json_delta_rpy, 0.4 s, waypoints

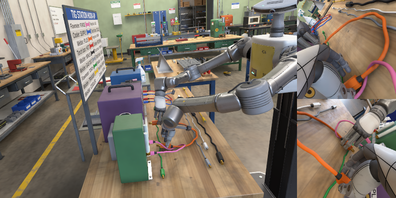R 710 -3 71, 26 -1 -97, 1 100 -1, 20, tips 16 32 134, 25 67 135, 7 69 135, -11 47 60. L 687 171 31, 24 -3 -97, 13 99 0, 37, tips 14 -24 134, 26 -78 135, 6 -77 135, -11 -43 71. Base. Camera 774 1116 650, -1 -93 -36, -99 5 -9

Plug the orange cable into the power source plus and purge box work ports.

{"right": {"position": {"x": 0.1, "y": 0.2, "z": 0.2}, "grip": 0.05, "thumb": {"thumb_x": -1.0, "thumb_y": 26.9, "thumb_z": -10.0}, "index": {"index_x": -1.9, "index_y": -12.9, "index_z": -3.8}, "middle": {"middle_x": -1.3, "middle_y": -11.1, "middle_z": -4.3}, "ring": {"ring_x": 0.0, "ring_y": 0.1, "ring_z": 0.0}}, "left": {"position": {"x": -4.3, "y": 7.5, "z": -8.5}, "rotation": {"roll": -0.3, "pitch": -0.4, "yaw": -0.1}, "thumb": {"thumb_x": -0.2, "thumb_y": 0.7, "thumb_z": -0.5}, "index": {"index_x": 0.0, "index_y": 2.0, "index_z": 0.0}, "middle": {"middle_x": 0.0, "middle_y": 2.5, "middle_z": 0.0}, "ring": {"ring_x": 0.2, "ring_y": 0.0, "ring_z": -0.8}}, "base": {"forward": -0.1, "left": -0.2, "turn_left": 0.0}}
